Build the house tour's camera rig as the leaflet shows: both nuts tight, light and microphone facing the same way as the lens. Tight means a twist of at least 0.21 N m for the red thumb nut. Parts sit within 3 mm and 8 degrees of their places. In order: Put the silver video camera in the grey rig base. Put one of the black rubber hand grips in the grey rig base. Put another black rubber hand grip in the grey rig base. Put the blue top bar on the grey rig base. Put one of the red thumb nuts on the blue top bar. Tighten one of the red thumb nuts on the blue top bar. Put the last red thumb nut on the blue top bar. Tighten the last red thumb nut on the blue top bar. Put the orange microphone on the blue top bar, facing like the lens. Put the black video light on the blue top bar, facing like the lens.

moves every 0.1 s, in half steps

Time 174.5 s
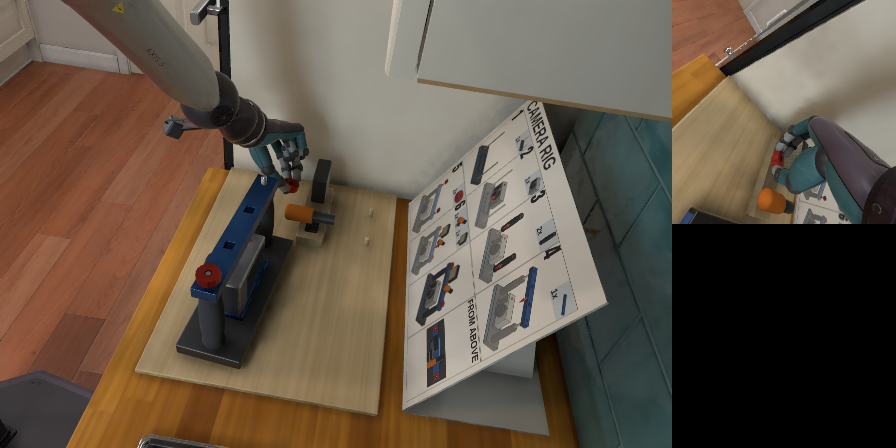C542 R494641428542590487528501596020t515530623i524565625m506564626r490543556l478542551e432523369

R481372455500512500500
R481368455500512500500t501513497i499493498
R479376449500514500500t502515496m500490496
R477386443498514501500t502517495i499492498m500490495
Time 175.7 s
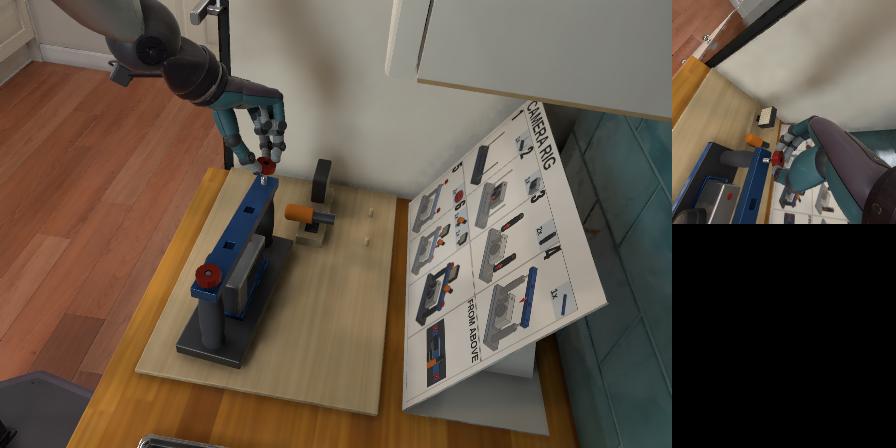C542 R485615404538590478549501587020t515529624i524565625m506563625r490543556l478542551e407498360

hold
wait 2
R499504498
R499510496
R499512496
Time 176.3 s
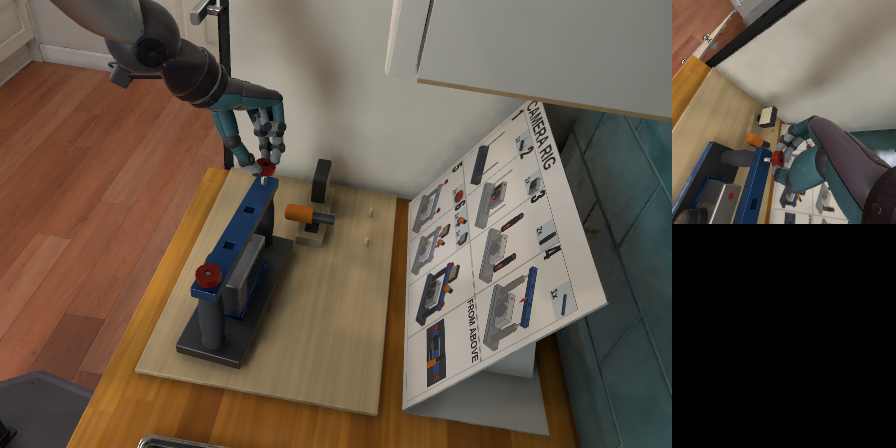C542 R485616403538590478549501587020t515529624i524565625m506563625r490543556l478542551e408498360

R499512496
R499508498
R497506499
R497504499
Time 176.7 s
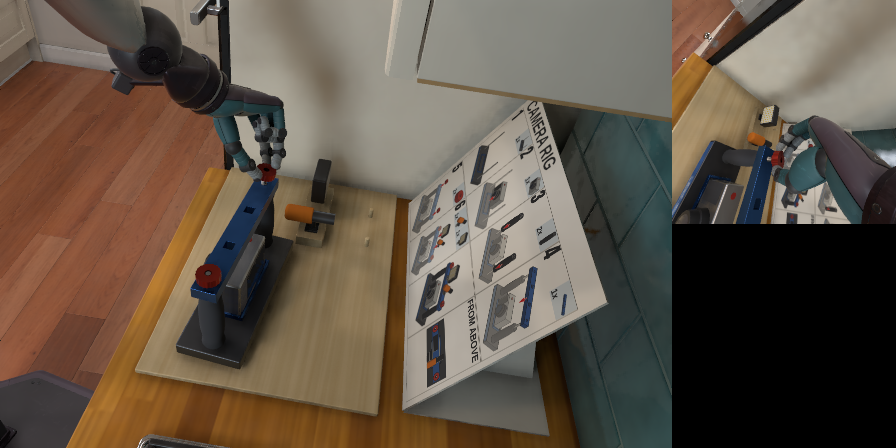C542 R486617403538590478549501587020t515529624i524565625m506563625r490543556l478542551e409499361

hold
hold
hold
R497502499
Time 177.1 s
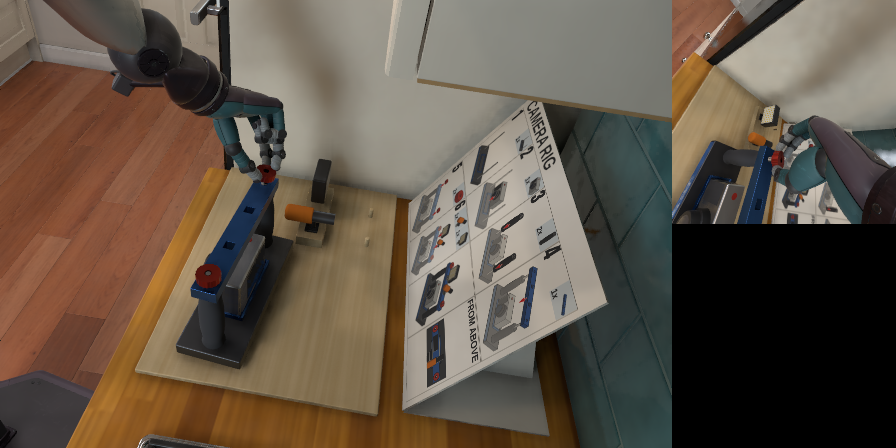C542 R486618403538590478549501587020t515529624i524565625m506563625r490543556l478542551e410499361

R497506499
R497510499
R497510499
Rt501514496
